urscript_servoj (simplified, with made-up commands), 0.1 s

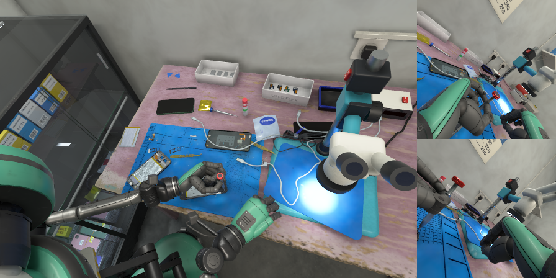R joints 24 21 -62 106 -42 -53 67, 494 46 50, 61 10 -79, 76 24 61, 0, tips 13 40 123, 21 48 125, 4 50 125, -12 51 122, -28 53 109. L joints -28 14 -5 121 127 0 -33, 427 146 81, 65 -75 -13, -76 -65 0, 0, tips 19 -38 105, 19 -54 107, 7 -45 63, -10 -43 56, -22 -41 51. Torso joints 246. Camera 362 -77 694, 13 52 -84, 88 -45 -15
right: servoj([0.4183, 0.3613, -1.0734, 1.8459, -0.7280, -0.9294, 1.1704])
right: rq_move(255)
right: set_thumb([0.013, 0.040, 0.123])
right: set_index([0.021, 0.048, 0.125])
right: set_middle([0.004, 0.050, 0.125])
right: set_ring([-0.012, 0.051, 0.122])
right: set_little([-0.028, 0.053, 0.109])
left: servoj([-0.4970, 0.2364, -0.0958, 2.1092, 2.2155, -0.0085, -0.5835])
left: rq_move(255)
left: set_thumb([0.019, -0.038, 0.105])
left: set_index([0.019, -0.054, 0.107])
left: set_middle([0.007, -0.045, 0.063])
left: set_ring([-0.010, -0.043, 0.056])
left: set_little([-0.022, -0.041, 0.051])
set_torso([0.246])

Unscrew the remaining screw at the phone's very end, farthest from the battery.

right: servoj([0.4195, 0.3599, -1.0734, 1.8438, -0.7269, -0.9290, 1.1697])
right: rq_move(254)
right: set_thumb([0.015, 0.042, 0.123])
right: set_index([0.022, 0.051, 0.125])
left: servoj([-0.5239, 0.0505, -0.0746, 2.1125, 2.1415, -0.0073, -0.6489])
left: set_thumb([0.020, -0.053, 0.097])
left: set_index([0.022, -0.040, 0.096])
left: set_ring([-0.011, -0.043, 0.056])
left: set_little([-0.021, -0.041, 0.052])
